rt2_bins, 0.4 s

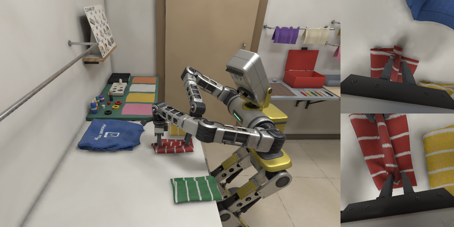R 366 -44 812, 24 -4 -97, -13 -99 1, 24. L 519 -55 811, 0 0 -100, -13 -99 0, 24. Base. Camera 632 927 1526, -15 -87 -48, -99 16 2

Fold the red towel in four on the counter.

0 130 139 147 128 127 128 224 129 139 147 128 128 128 223 128 128 128
